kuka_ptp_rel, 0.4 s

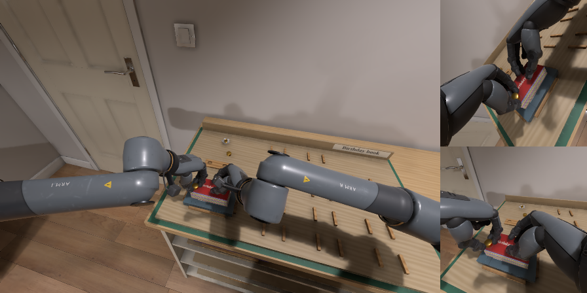R joints 43 54 -53 131 -152 67 -71, 457 25 93, 14 60 -79, 97 -23 0, 14, tips 17 32 124, 25 62 124, 6 62 125, -13 40 66. L joints 49 76 -65 140 48 -52 45, 461 89 88, 0 0 -100, -76 65 0, 13, tips 16 -31 124, 25 -61 125, 6 -59 124, -13 -40 66. Torso joints 618. Base. Camera 132 3 558, 73 2 -68, 3 -100 0

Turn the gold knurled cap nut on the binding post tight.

R: PTP_REL {A1 0.03, A2 -0.03, A3 0.00, A4 -0.05, A5 0.04, A6 0.01, A7 -0.02}
R: GRIP(14.9)
L: PTP_REL {A1 9.15, A2 -1.29, A3 0.48, A4 -10.66, A5 45.25, A6 2.67, A7 -61.24}
L: GRIP(0.0)
L: SET_thumb({thumb_x 1.2, thumb_y -4.1, thumb_z -2.0})
L: SET_index({index_x -1.0, index_y 3.7, index_z -1.8})
L: SET_middle({middle_x 0.0, middle_y 2.9, middle_z -1.3})
L: SET_ring({ring_x -0.1, ring_y 0.0, ring_z -3.6})
